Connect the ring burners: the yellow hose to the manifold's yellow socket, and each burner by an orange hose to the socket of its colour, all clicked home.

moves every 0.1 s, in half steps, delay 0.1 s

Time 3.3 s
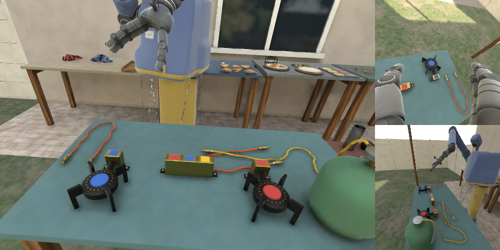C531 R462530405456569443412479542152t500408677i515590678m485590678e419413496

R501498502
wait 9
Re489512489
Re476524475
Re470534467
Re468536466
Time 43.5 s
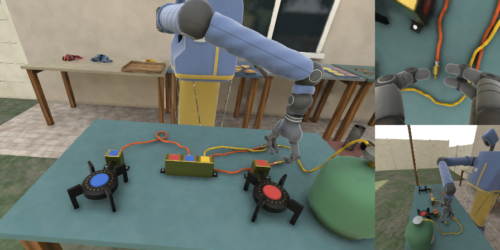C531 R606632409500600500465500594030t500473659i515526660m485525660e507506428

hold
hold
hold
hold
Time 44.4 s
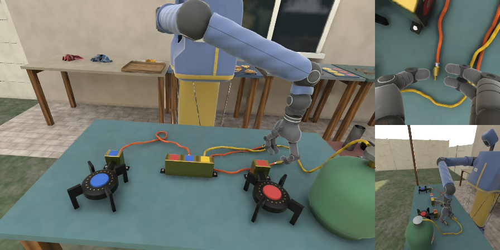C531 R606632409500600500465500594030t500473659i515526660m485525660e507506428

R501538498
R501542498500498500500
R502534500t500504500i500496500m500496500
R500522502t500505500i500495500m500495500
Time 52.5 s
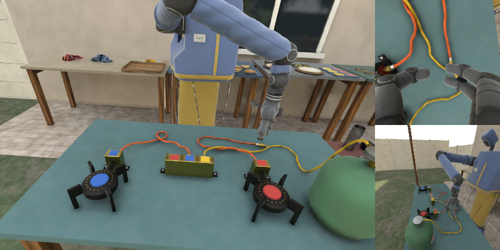C531 R594621433500600499544501590030t500473659i515525660m485525660e497488428

R516550537502466500500e532524502
R506544515500486500500
R501524504
R500506502
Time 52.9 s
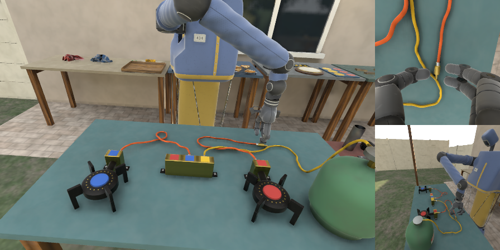C531 R598631442499600499516501599030t500473659i515525660m485525660e505493429

hold
hold
hold
hold
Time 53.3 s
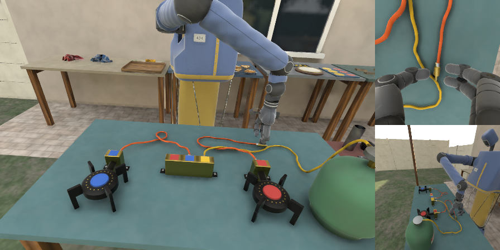C531 R598632442500600499517501599030t500473659i515525660m485525660e505493429

R500518502502500500500
R499536502
R498540500
R500532500t500505500i500496500m500495500
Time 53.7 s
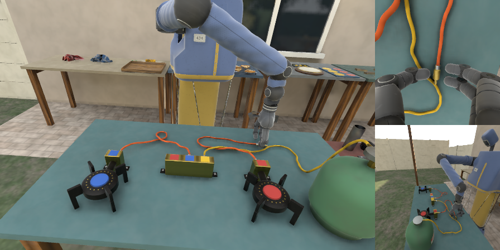C531 R597638442500600501517500599030t500473659i515525660m485525660e505497428

R501522504t500506500i500495500
R501512504i500495500m500495500
R500504502t500503500i500495500m500495500
Rt500503500i500495500m500495500
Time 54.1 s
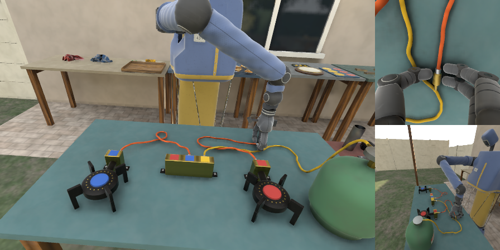C531 R597642442500600500517500599020t500478659i515520660m485520660e506501428

Ri500495500m500495500
Rt500504500i500495500m500498500
Rt500505499i500495500m500501499
Rt500500499i500495500
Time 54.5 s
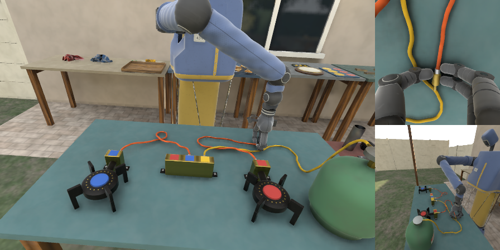C531 R597642442500600500517500599013t500480659i515515660m485516660e506501428

Rt500504497i500497498m500496498
Rt500513492i500491494m500488495
R502496501t500521487i500485490m500482491
R502474501t500522486i500482489m500481490
